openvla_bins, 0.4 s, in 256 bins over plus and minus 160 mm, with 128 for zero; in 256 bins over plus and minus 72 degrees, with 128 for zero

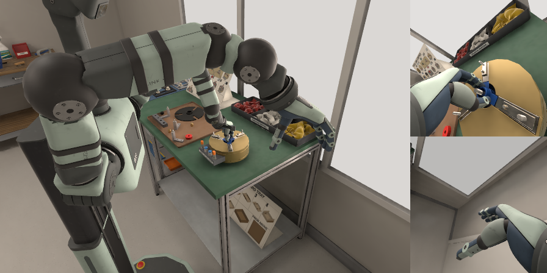R 186 14 514, 7 84 54, 100 -9 1, 81, tips 13 -10 103, 18 89 104, 3 89 105, -11 90 102. L 113 7 1219, 15 82 55, -43 55 -71, 20, tips 13 -22 104, 19 -53 105, 6 -55 105, -8 -36 47. Base. Camera 762, -7 -84 -54

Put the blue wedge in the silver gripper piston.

128 128 128 128 128 128 255 128 128 128 128 128 128 128 128 128 128 128 128 128 127 128 128 128 128 75 128 141 131 129 121 129 128 121 130 128 128 128 128 128 128
